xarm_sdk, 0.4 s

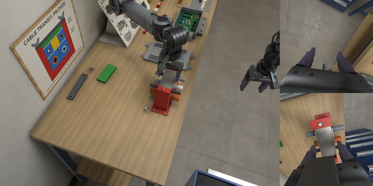R 284 -226 164, 0 0 -100, 76 65 0, 70. L 489 81 120, 0 0 -100, -58 -81 0, 70. Base. Camera 767 -626 894, -51 27 -81, 47 88 0
right.set_servo_cartesian([284.3, -226.0, 164.2, -180.0, -0.1, 130.5])
right.set_gripper_position(633)
left.set_servo_cartesian([489.1, 81.2, 119.8, 179.8, 0.1, -35.6])
left.set_gripper_position(630)
base.move(0.0, 0.0, 0.0)

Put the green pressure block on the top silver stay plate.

right.set_servo_cartesian([308.8, -249.1, 193.6, -180.1, 0.0, 99.6])
left.set_servo_cartesian([489.4, 81.2, 119.8, 179.9, 0.1, -35.6])
base.move(0.0, 0.1, 0.0)
